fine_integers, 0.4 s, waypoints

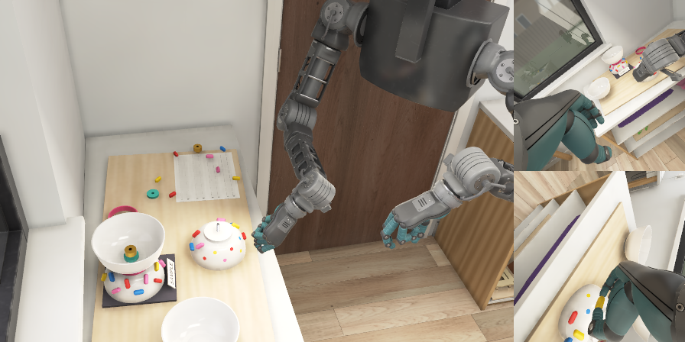R 551 -131 104, 2 -79 -61, 87 31 -38, 11, tips 17 28 106, 18 64 108, 6 43 69, -10 41 61. L 518 242 313, 0 0 -100, -77 64 0, 40, tips 15 -19 125, 23 -74 125, 6 -74 125, -10 -40 66. Base. Camera 1408 492 1183, -62 -46 -63, -62 78 4
55066,-13102,10378,12357,21440,-10373,1129,1746,2755,10610,1766,6429,10760,640,4339,6865,-996,4128,6065,51835,24166,31324,-13259,28464,12,4010,1469,-1918,12462,2327,-7406,12542,606,-7449,12481,-1019,-4026,6618,0,0,0

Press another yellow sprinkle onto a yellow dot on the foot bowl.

56706,-12253,6321,8332,21705,-11879,905,1730,2857,10537,1849,6175,10678,639,4339,6855,-995,4130,6124,51800,24170,31345,-13261,28472,-1,3981,1468,-1948,12393,2325,-7426,12545,603,-7468,12487,-1032,-4030,6572,-1,9,-1
